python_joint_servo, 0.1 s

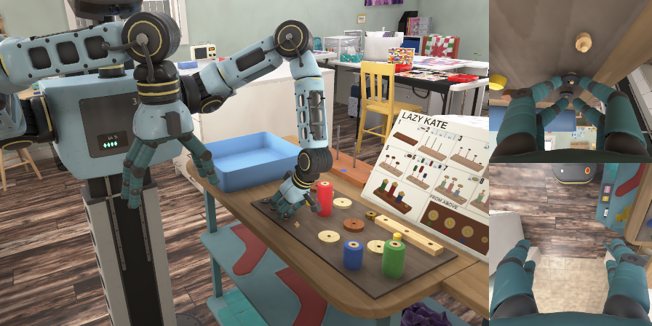R joints 120 13 -101 68 119 -97 -36, 508 -43 1154, 0 0 -100, 0 100 0, 112, tips 19 -66 131, 19 66 131, -19 66 131, -19 -66 131. L joints -44 139 -11 115 137 -52 104, 238 376 853, -54 -7 -84, 13 -99 0, 22, tips 18 19 131, 19 -19 131, -19 -10 129, -19 11 129. Torso joints 703. Base. Camera 1049 -229 1408, -80 48 -37, 53 85 -5
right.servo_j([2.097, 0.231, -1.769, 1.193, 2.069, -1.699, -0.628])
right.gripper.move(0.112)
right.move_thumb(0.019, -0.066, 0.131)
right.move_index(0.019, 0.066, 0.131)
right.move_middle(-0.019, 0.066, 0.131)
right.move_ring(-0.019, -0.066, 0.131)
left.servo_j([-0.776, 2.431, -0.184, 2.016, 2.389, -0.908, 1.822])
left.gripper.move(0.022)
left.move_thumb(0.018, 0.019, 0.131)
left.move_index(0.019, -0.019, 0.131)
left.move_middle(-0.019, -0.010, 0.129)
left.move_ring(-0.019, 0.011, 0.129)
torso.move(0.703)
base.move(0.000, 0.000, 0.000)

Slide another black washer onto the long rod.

left.servo_j([-0.743, 2.432, -0.198, 2.028, 2.392, -0.923, 1.818])
left.gripper.move(0.007)
left.move_thumb(0.018, 0.016, 0.130)
left.move_index(0.019, -0.014, 0.130)
left.move_middle(-0.019, -0.014, 0.129)
left.move_ring(-0.019, 0.015, 0.129)
